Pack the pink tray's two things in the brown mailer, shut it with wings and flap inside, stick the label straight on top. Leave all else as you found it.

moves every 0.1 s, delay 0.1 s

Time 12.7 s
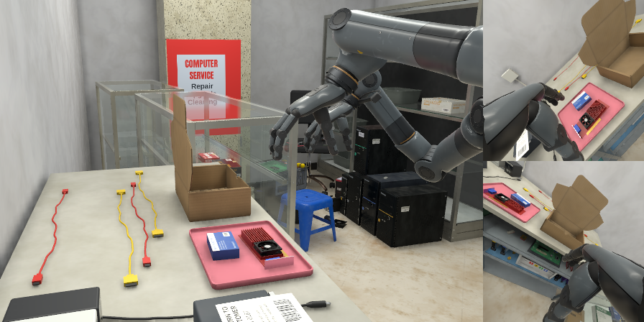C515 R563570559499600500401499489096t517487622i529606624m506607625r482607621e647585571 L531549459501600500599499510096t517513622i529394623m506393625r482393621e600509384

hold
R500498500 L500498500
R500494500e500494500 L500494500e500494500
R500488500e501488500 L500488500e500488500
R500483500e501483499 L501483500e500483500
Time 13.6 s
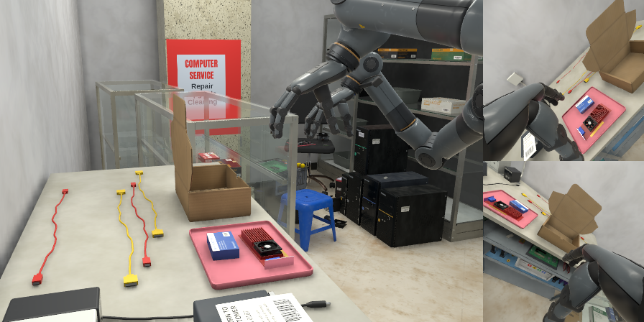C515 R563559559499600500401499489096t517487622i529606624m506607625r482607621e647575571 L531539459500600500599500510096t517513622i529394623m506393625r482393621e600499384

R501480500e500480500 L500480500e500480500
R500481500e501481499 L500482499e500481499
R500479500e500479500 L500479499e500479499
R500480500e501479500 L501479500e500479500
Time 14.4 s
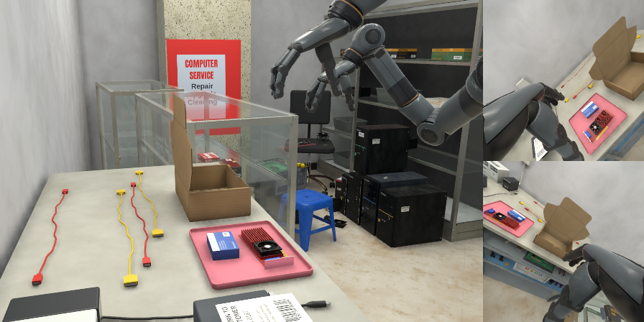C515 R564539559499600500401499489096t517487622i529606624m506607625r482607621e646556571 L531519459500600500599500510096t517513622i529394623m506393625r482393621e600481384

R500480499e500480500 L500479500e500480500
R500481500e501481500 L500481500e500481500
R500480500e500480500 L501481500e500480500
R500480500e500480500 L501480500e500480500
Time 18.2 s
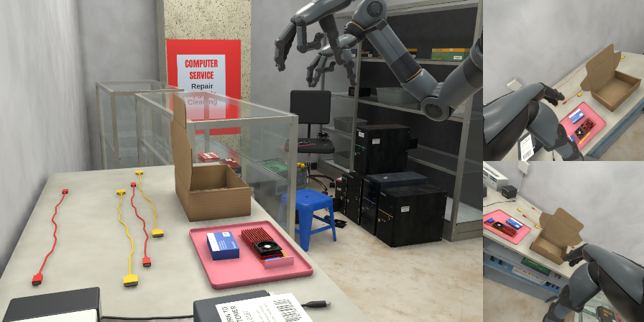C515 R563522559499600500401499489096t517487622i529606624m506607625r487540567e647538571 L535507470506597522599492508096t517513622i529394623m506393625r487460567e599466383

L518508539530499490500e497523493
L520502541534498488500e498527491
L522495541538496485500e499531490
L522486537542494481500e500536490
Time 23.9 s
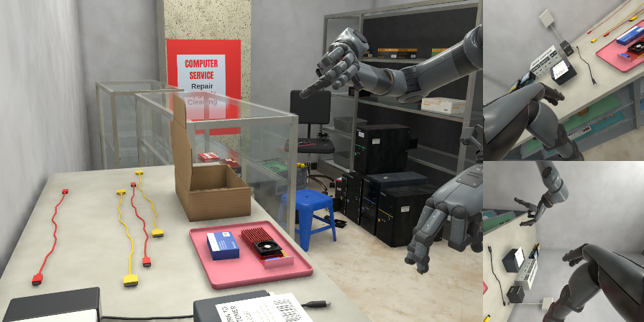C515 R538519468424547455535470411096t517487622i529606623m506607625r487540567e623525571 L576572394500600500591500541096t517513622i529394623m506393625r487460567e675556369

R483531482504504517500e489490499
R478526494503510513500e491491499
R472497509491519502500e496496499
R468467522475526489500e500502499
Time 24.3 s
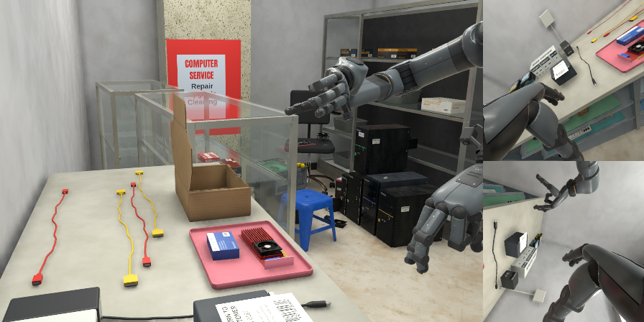C515 R530528462413532461534480408096t517487622i529606623m506607625r487540567e618521570 L576572394500600500591500541096t517513622i529394623m506393625r487460567e675556369

R469457531467527481500e503505499
R473465536467526477500e505508499
R479479538469524475500e505509498
R485493536472523474500e505509499
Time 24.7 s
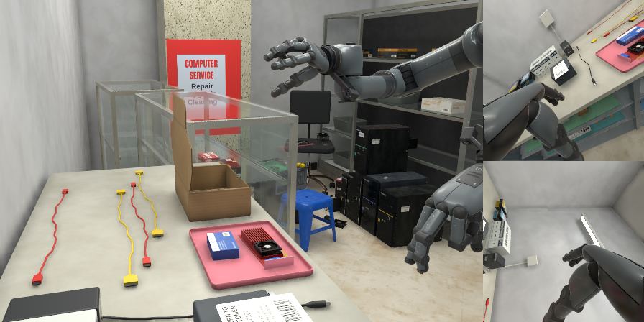C515 R516513477413546482483437424096t517487622i529606623m506607625r487540567e619522570 L576572394500600500591500541096t517513622i529394623m506393625r487460567e675556369

R492502532475520473500e505509498
R498512527479517472500e505508498
R503521522486514472500e503503500
R506530517494509474500e501498502
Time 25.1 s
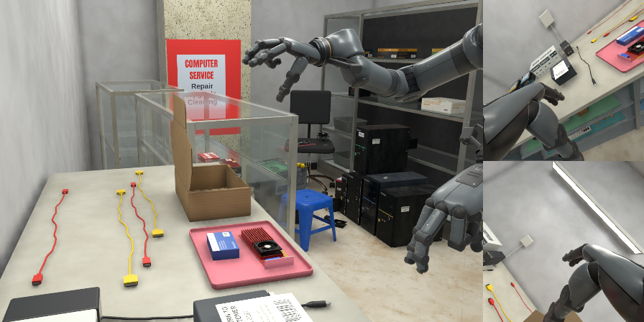C515 R514517490434573483438434458096t517487622i529606623m506607625r487540567e621525570 L576572394500600500591500541096t517513622i529394623m506393625r487460567e675556369

R507536514502504477500e500493504
R509537513506500479500e499490505
R512535513507498481500e499489505
R514532511507497482500e499489505
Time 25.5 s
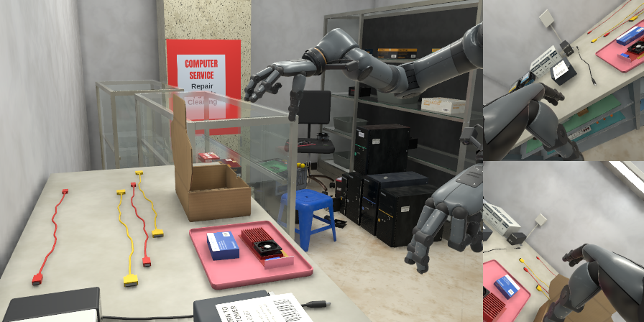C515 R518534496462592489417460460096t517487622i529606623m506607625r487540567e621522571 L576572394500600500591500541096t517513622i529394623m506393625r487460567e675556369

R515527510506497484500e499490504
R515523508505497485500
R515519507504497487500
R514515506504496489500
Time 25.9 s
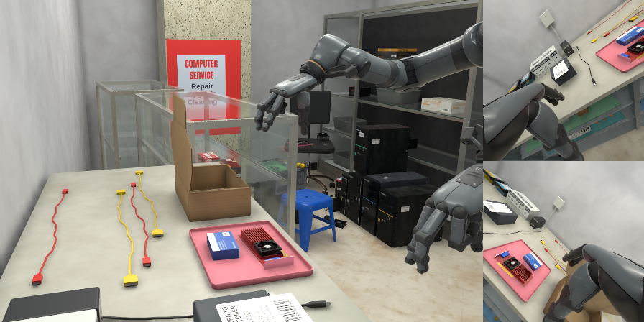C515 R525546501485599496413485453096t517487622i529606623m506607625r487540567e621518573 L576572394500600500591500541096t517513622i529394623m506393625r487460567e675556369

R512512505503497490500
R510509504502498492500
R508506503501498495500
R505504501501498497500
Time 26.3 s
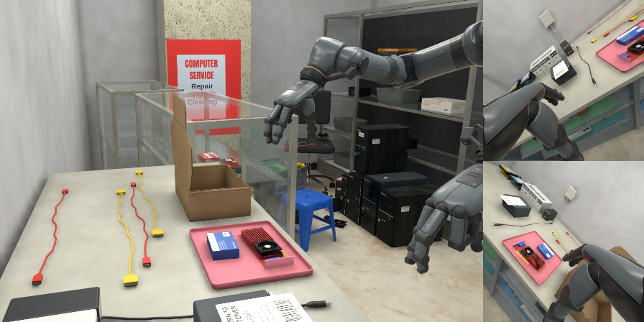C515 R531551503498600499414498449096t517487622i529606623m506607625r487540567e621515574 L576572394500600500591500541096t517513622i529394623m506393625r487460567e675556369

hold
R500500500
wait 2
B500500499
B500500494
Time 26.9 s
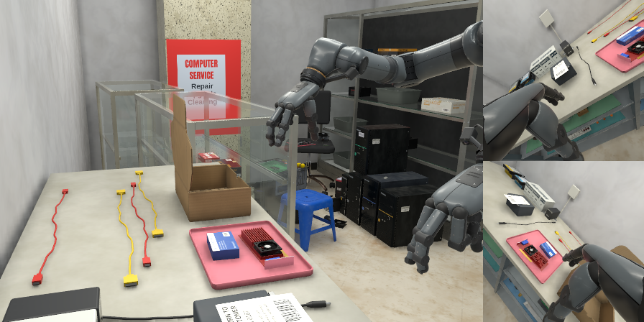C515 R532552503500600500415500448096t517487622i529606623m506607625r487540567e621515574 L576572394500600500591500541096t517513622i529394623m506393625r487460567e675556369

B500500486
B500500475
R500500502 B500500465
B500500456
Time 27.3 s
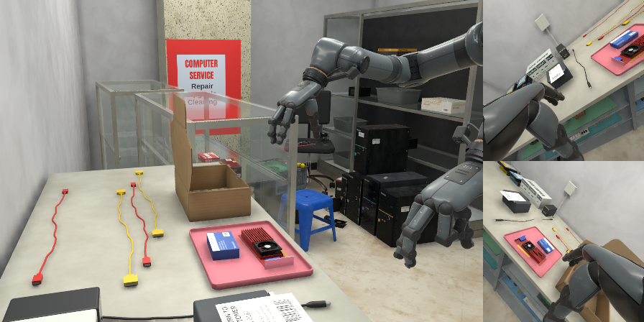C515 R534552510500600500412500453096t517487622i529606623m506607625r487540567e625515576 L573572399500600500593500536096t517513622i529394623m506393625r487460567e672556370

R501500502 B500500449
L500500501 B500500442
R501500500500501500500 L500500501 B500500436
B500500431
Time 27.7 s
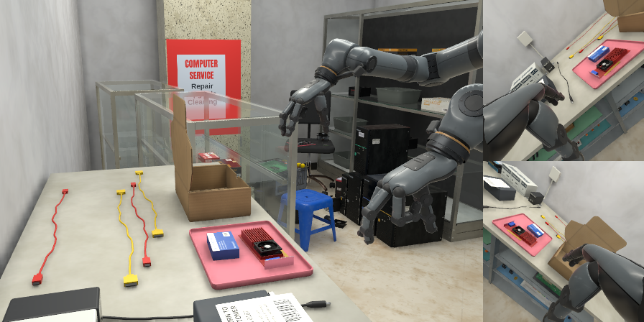C515 R544552534500600500405500468096t517487622i529606623m506607625r487540567e644515584 L564572418500600500598500520096t517513622i529394623m506393625r487460567e658556372

B500500426
B500500422
B500500420
B500500419
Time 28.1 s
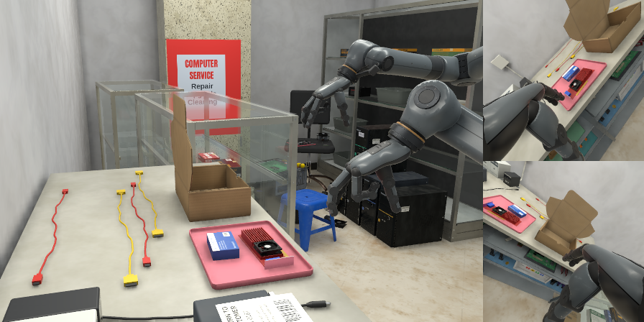C515 R561552560500600500401500487096t517487622i529606623m506607625r487540567e672515589 L558572442500600500600500501096t517513622i529394623m506393625r487460567e639556380

B500500419
B500500421
B500500423
B500500428
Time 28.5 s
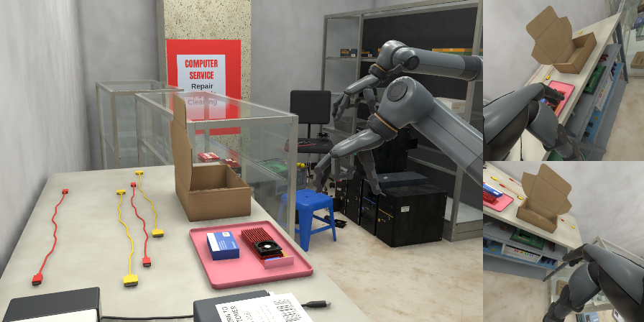C515 R592552589500600500401500515096t517487622i529606623m506607625r487540567e703515587 L557572476500600500596500473096t517513622i529394623m506393625r487460567e620556392

B500500432
B500500437
B500500445
B500500453
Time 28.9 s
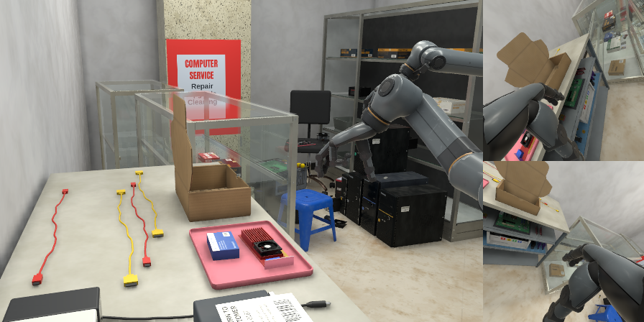C515 R620552604500600500406500535096t517487622i529606623m506607625r487540567e729515580 L563572501500600500589500455096t517513622i529394623m506393625r487460567e607556407

B500500461
B500500470
R499500499 L499500499 B500500479
B500500489
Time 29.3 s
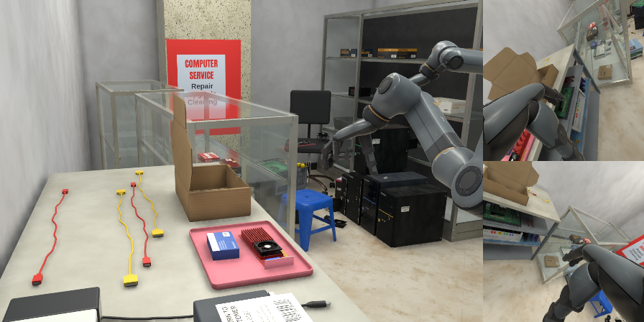C515 R636552610500600500411500545096t517487622i529606623m506607625r487540567e743515573 L568572513500600500584500445096t517513622i529394623m506393625r487460567e600556416

R498499499500499500500 L499500499 B502500497
R498499500 B508500501
B518500501
B528500500
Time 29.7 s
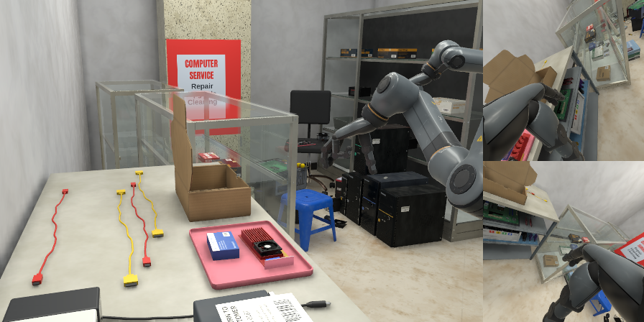C515 R636551611500600500411500545096t517487622i529606623m506607625r487540567e744515573 L567571516500600500583500444096t517513622i529394623m506393625r487460567e599556419

B538500500
B546500500
B552500500
B559500500
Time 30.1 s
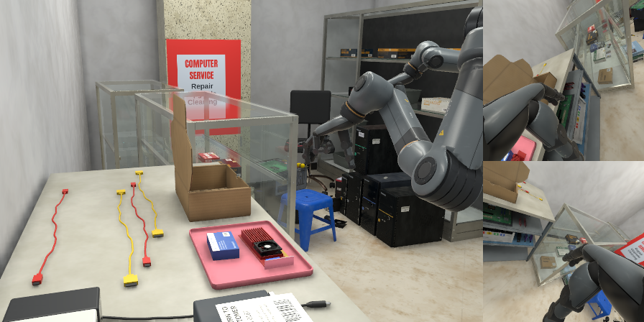C515 R627551623500600500411500545096t517487622i529606623m506607625r487540567e734515585 L558572528500600500583500444096t517513622i529394623m506393625r487460567e589556431

L500500500 B564500500
B566500500
B567500499
B567500499
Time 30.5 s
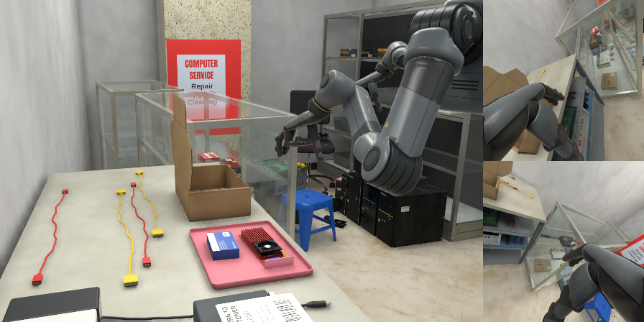C515 R608552648500600500411500545096t517487622i529606623m506607625r487540567e718515607 L538572552500600500583500444096t517513622i529394623m506393625r487460567e572556453

B566500500
B562500500
B557500500
B550500500
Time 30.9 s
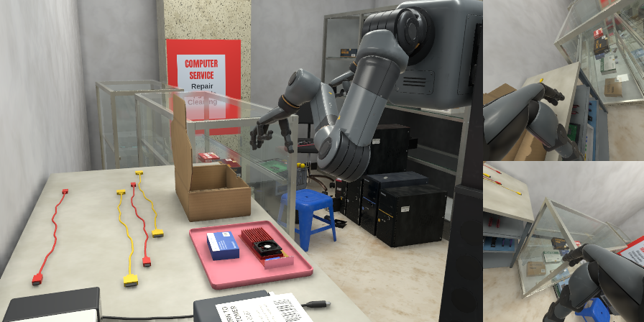C515 R590552670500600500411500545096t517487622i529606623m506607625r487540567e700515629 L521572575500600500583500444096t517513622i529394623m506393625r487460567e554556475

B543500500
B535500500
B525500500
B515500500
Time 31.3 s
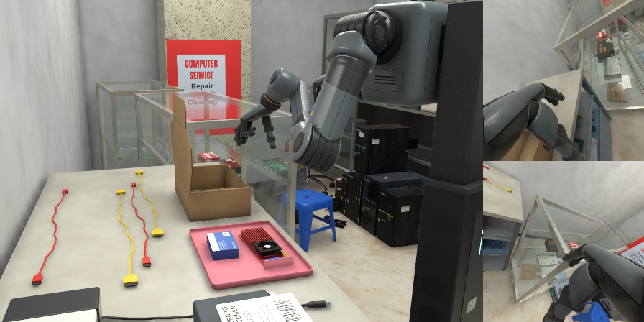C515 R579552684500600500411500545096t517487622i529606623m506607625r487540567e688515645 L510572589500600500583499444096t517513622i529394623m506393625r487460567e542556490

hold
B501500505
B500500515
B500500527
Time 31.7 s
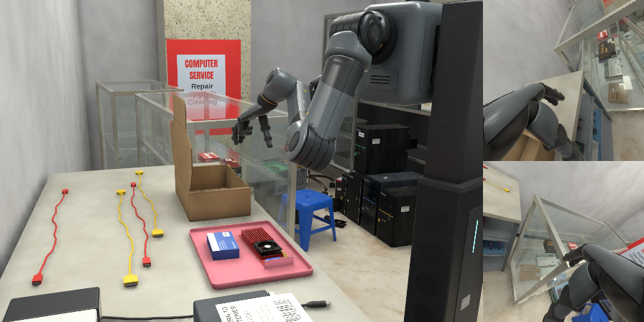C515 R577551685500600500410500544096t517487622i529606623m506607625r487540567e685515648 L508572589500600500583500445096t517513622i529394623m506393625r487460567e540556493

R497501500 L498501500 B500500538
R497501500 B500500546
L499500498 B500500553
B500500560
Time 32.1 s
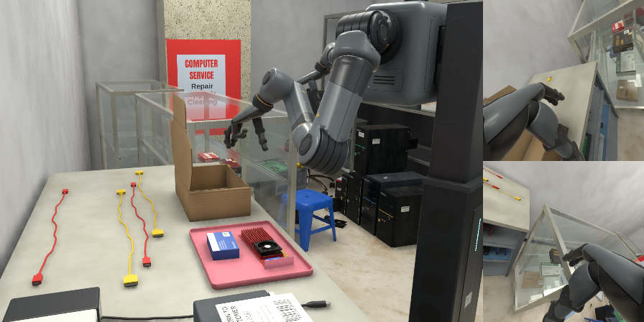C515 R559552679500600500406500533096t517487622i529606623m506607625r487540567e673515654 L502572575500600500589500455096t517513622i529394623m506393625r487460567e545556485

R500499499 B500500566
L500500500500499500500 B499500572
B500500575
R500500499 L500500499 B500500579
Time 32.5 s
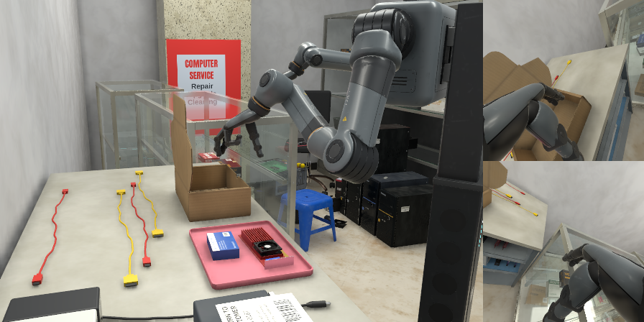C515 R531552663500600500401500514096t517487622i529606623m506607625r487540567e649515662 L498572550500600500597500475096t517513622i529394623m506393625r487460567e557556471

B500500580
B500500581
B500500579
B500500576
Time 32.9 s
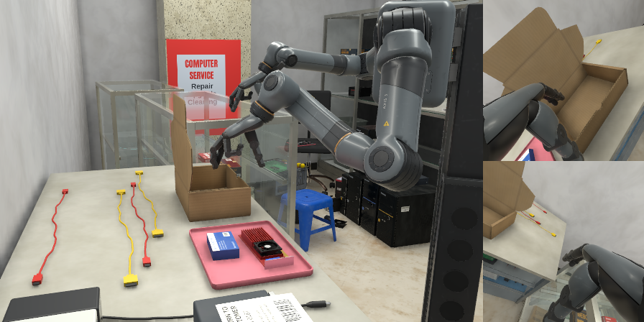C515 R504552638500600500401500489096t517487622i529606623m506607625r487540567e618515665 L498572520500600500600500499096t517513622i529394623m506393625r487460567e575556457

B500500573
B500500567
B500500561
B500500552
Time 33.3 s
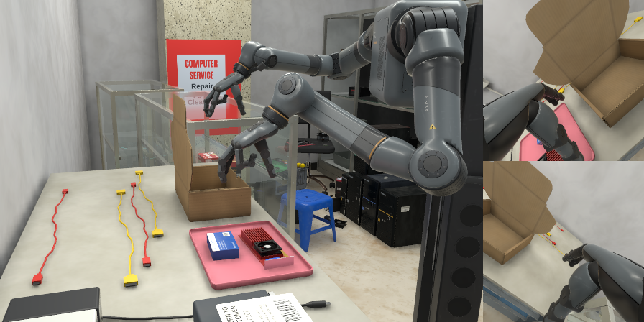C515 R486552613500600500404500470096t517487622i529606623m506607625r487540567e590515661 L504572496500600500598500518096t517513622i529394623m506393625r487460567e594556449

L500500501 B500500544
B500500536
R501500502 B500500526
B500500516
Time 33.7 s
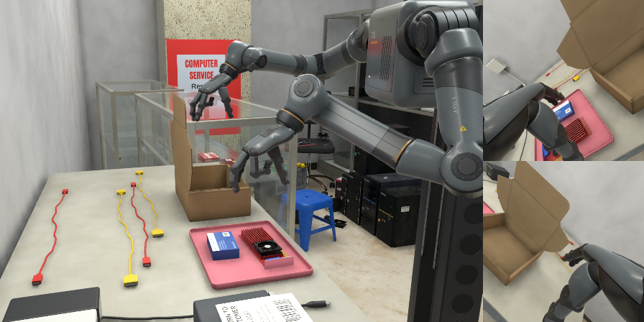C515 R477552592500600500410500456096t517487622i529606623m506607625r487540567e573515655 L511572479500600500594500533096t517513622i529394623m506393625r487460567e606556446

L499499502500501500500
hold
R500500501 L500500501
hold
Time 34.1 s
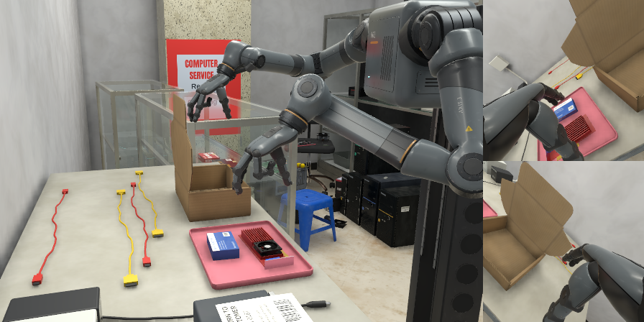C515 R476552590500600500411500455096t517487622i529606623m506607625r487540567e570515654 L512572477500600500594500534096t517513622i529394623m506393625r487460567e609556446

hold
hold
R502501502t500505502i499495501m500494500 L499514485t500495502i499505501m500506500
R504501505t500511502i499489501m500489500 L498527471500501500500t500489502i499511501m500511500
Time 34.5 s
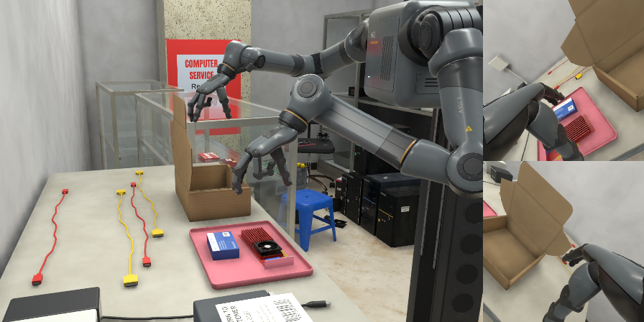C515 R476552590500600500411500455096t517487622i529606624m506607625r487540567e570515654 L512572477500600500594500533096t517513622i529394624m506393625r487460567e608556446

Rt500511502i499488501m500488500 L499531466t500489502i499512501m500512500
R501500500t500511500i499488500m500488500 L500527469500501501500t500489500i499512500m500512500
Rt500510500i499488500m500488500 L500518480500501501500t500490500i499512500m500512500
Rt500509500i499489500m500488500 L499508491t500491500i500504500m500506500
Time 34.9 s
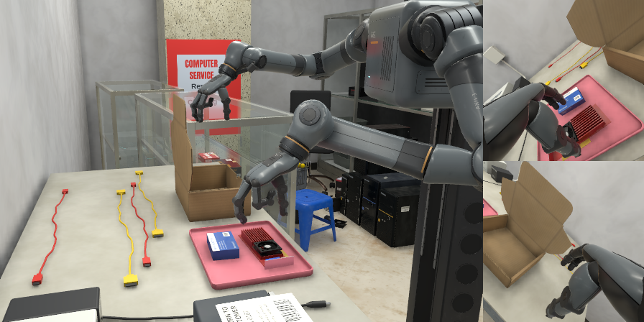C515 R477552591500600500411500455074t517501624i528590625m506592625r487540567e572515655 L512585463500600500595500532074t517499624i528410625m506408625r487460567e617553442

Rt500511500i499489500m500488500 L499502498t500495500i500504500m500505500
R500500501t500511500i499488500m500488500 Lt500496500i500502500m500503500
Rt500510500i500495500m500493500 Lt500499500i500501500m500501500
Rt500509500i500495500m500495500 Lt500490500i500505500m500506500r500500498
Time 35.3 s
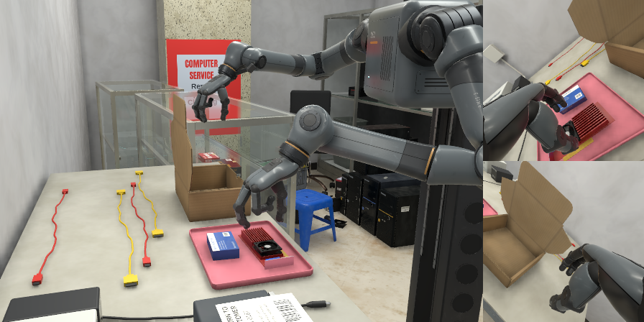C515 R477552591500600500411500455046t517513624i526576625m506577625r487540567e572515655 L511586462500600500595500531061t517492624i527415625m506415625r487460567e618552441

Rt500501500 Lt500499500i500501500m500501500r500499500
Rt500509498i499491498m500493498r500500498 Lt500491499i500505500m500506499r500500499
Rt500502500i500499500m500498500r500499500 Lt500503500i500499500m500498500r500500501
Rt500509498i500496499m500496499r500500499 L500510500
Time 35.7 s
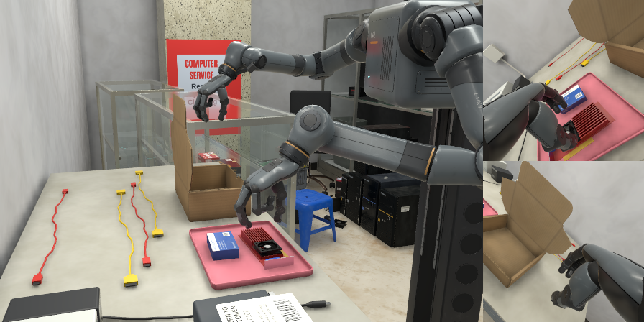C515 R477552591500600500411500455033t517521623i526570624m506571624r487540566e572515655 L511586462500600500595500532051t517486624i527419625m506419624r487460566e618552442

Rt500499501i500503501m500502501r500500501 L501527500i500497500
L501534500
L501528500
Rt500498500 L500517500
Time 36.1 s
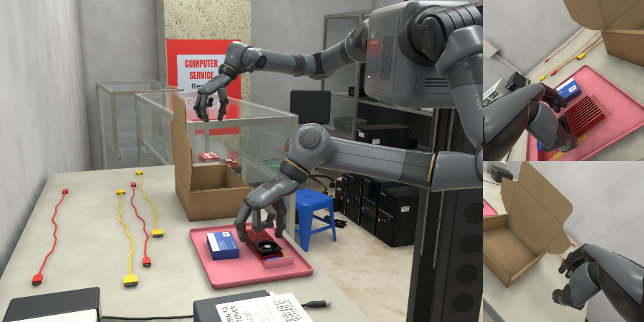C515 R477552591500600500411500455034t517522624i526572625m506572624r487540566e572515655 L511597462500600500595500531057t517490624i527416625m506416625r487460567e620553443

Ri500501500 L500507500
hold
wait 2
Lt500495500i500505500m500505500
hold
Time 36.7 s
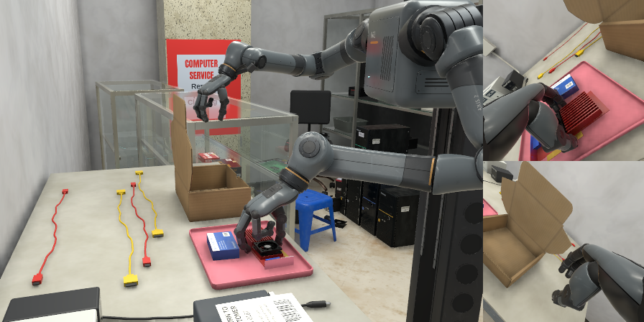C515 R477552591500600500411500455036t517521624i526573625m506572625r487540567e572515655 L511600462500600500595500531058t517490624i527416625m506416625r487460567e620554444

Lm500505500
Lt500496500i500505500m500505500
Lt500501500i500505500m500505500
Li500501500m500501500
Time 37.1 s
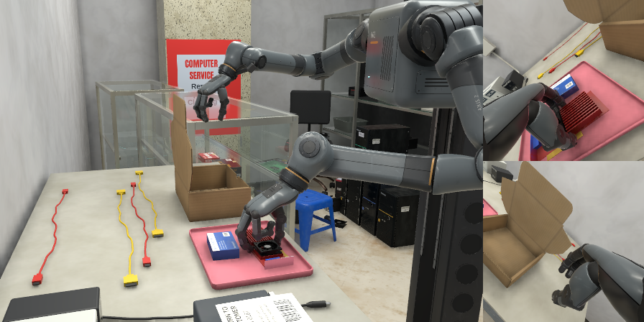C515 R477552591500600500411500455036t517521624i526573625m506572625r487540567e572515655 L511600462500600500595500531050t517486624i527420625m506421625r487460567e620554444

Lt500491498i500503499m500503499r500500499
Lt501480497i500506499m500506498r500500497
Lt502474495i499510498m500510497
Lt502476495r500500497
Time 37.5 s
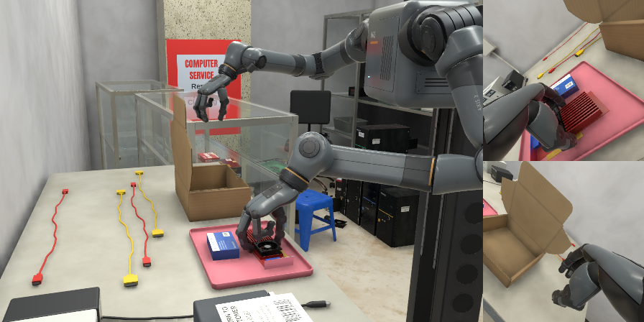C515 R477552591500600500411500455036t517521624i526573625m506572625r487540567e572515655 L511600462500600500595500531048t517486624i526422625m506422624r487460566e620554444

L500496500t503474495i499513498m500513497r500500497
L500490500r500500497
L500482500r500500497
L500476500r500500497e496496492
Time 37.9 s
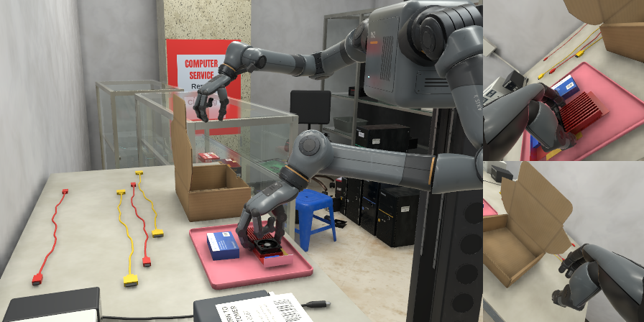C515 R477552591500600500411500455036t517521624i526573625m506572625r487540567e572515655 L511598462500600500595500532047t516486624i526423624m506423624r487460562e620553444

L500471500
L500468500m500511497r500499498
L500473499
L500486500
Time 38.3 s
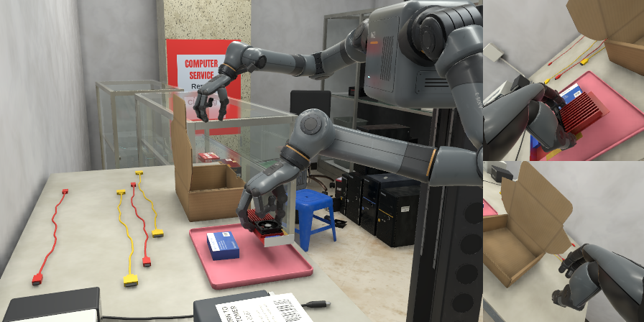C515 R477552591500600500411500455036t517521624i526573625m506572625r487540567e572515655 L511586462500600500595500532047t516486624i526423624m506423624r487460559e619552441

L500494500r500499499
hold
hold
hold
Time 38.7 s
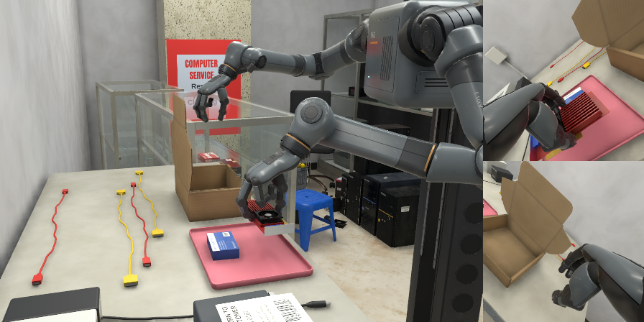C515 R477552591500600500411500455036t517521624i526573625m506572625r487540567e572515655 L511582462500600500595500532047t516486624i526423624m506423624r487458557e618552441

L486492520500501500500
L472484540500502500500
L467482549
L468484551500501500500
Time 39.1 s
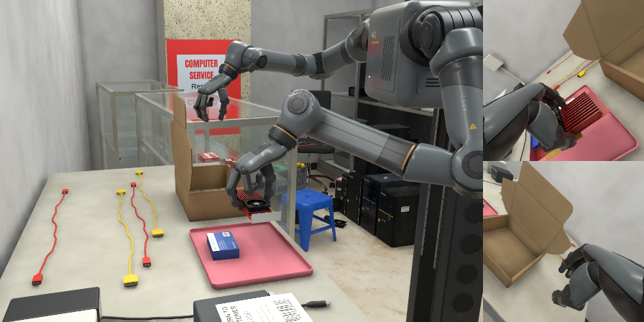C515 R477552591500600500411500455036t517521624i526573625m506572625r487540567e572515655 L506579470500600500595500530047t516486624i526423624m506423624r487458557e608555443

L472486552500502500500t505473494r500499499e450504524
L476489553e454501526
L479494554e459500530
L480497555
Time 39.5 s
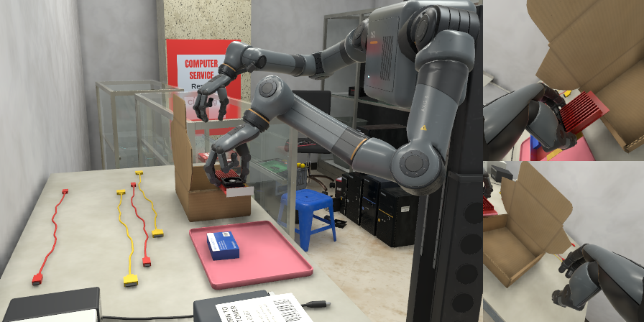C515 R477552591500600500411500455036t517521624i526573625m506572625r487540567e572514655 L491573496500600500596499529047t517486624i526423624m506423624r486457556e586557454

L480498556500500501500
L481498557
L482499556e464486528
L483502552t502474494i499513498m500513497e460478516
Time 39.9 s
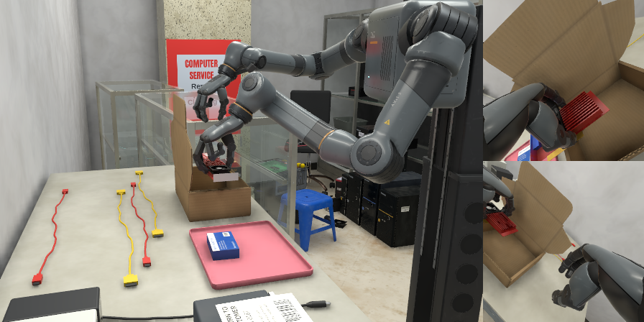C515 R477552591500600500411500455036t517521624i526573625m506572625r487540567e572515655 L483573517500600500596500529045t518484624i526423624m506424624r486457556e571556470

L487516537500500501500e471481508
L491531520e485489501
L496540507e496498498
L499541500e504504498
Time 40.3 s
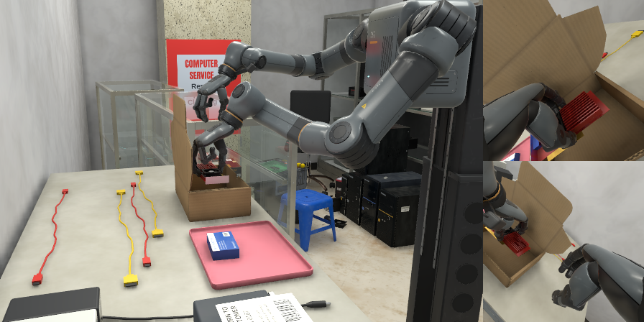C515 R477552591500600500411500455036t517521624i526573625m506572625r487540567e572514655 L477582536500600500596500529044t518484624i526423625m506424624r486457556e558548475

L500536498e506505499
L500529498
L501521498500500500500
L501514499
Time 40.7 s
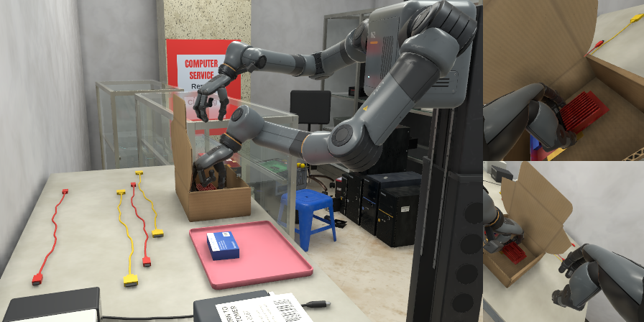C515 R477552591500600500411500455036t517521624i526573625m506572625r487540567e572515655 L477597536500600500596500529044t518484624i526423625m506424624r486457556e560550475

L500507500
hold
hold
Lt501474495
Lt500480497i499510499m500510498
